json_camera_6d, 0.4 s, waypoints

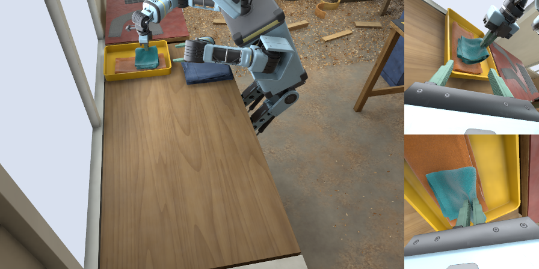R -324 -508 1895, 0 49 87, -4 -87 49, 8. L -143 -453 1809, -88 1 48, 13 -96 24, 77. Base. Camera 1198, 0 -66 -75
{"right": {"position": [-0.324, -0.508, 1.895], "rotation": [-0.999, 0.038, -0.020, -0.043, -0.868, 0.494], "gripper": 0.008}, "left": {"position": [-0.143, -0.453, 1.809], "rotation": [-0.467, -0.270, -0.842, 0.125, -0.963, 0.240], "gripper": 0.077}, "base": [0.000, 0.000, 0.000]}

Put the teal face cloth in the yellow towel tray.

{"right": {"position": [-0.325, -0.510, 1.916], "rotation": [-0.999, 0.036, -0.019, -0.041, -0.869, 0.492], "gripper": 0.005}, "left": {"position": [-0.143, -0.453, 1.809], "rotation": [-0.467, -0.270, -0.842, 0.125, -0.963, 0.240], "gripper": 0.077}, "base": [0.000, 0.000, -0.001]}
